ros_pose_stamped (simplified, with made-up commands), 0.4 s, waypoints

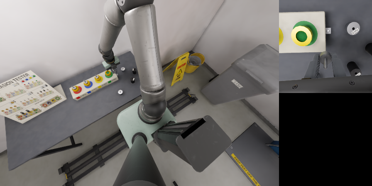R 462 53 122, 0 0 -100, 5 -100 0, 24. Base. Camera -20 120 755, 31 -20 -93, -53 -85 0
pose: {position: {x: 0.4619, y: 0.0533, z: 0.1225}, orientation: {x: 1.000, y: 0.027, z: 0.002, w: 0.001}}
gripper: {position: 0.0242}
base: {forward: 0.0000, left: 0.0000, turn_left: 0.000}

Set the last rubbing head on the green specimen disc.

pose: {position: {x: 0.4966, y: 0.0985, z: 0.1255}, orientation: {x: 1.000, y: -0.001, z: 0.001, w: 0.000}}
gripper: {position: 0.0183}
base: {forward: 0.0000, left: 0.0001, turn_left: 0.000}
